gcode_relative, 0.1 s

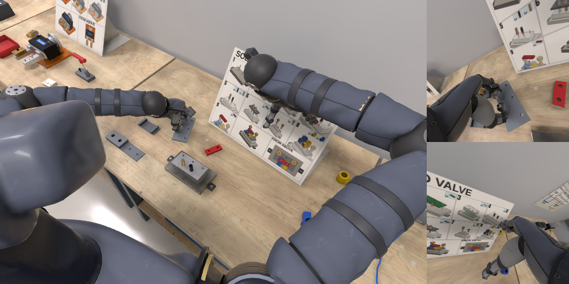R 543 -255 252, 0 0 -100, 50 -87 0, 96, tips 15 -12 123, 21 106 124, 4 106 125, -13 107 122, -28 104 102. L 606 93 81, 0 0 -100, -100 3 0, 42, tips 15 -17 124, 24 -77 125, 6 -70 124, -10 -42 56, -22 -41 51. Base. Camera 22 -191 799, 59 16 -79, 23 -97 -3

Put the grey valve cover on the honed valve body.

T2 G91 G1 X-9.2 Y-4.0 Z7.2 A0.2 B0.0 C4.0 S26.9
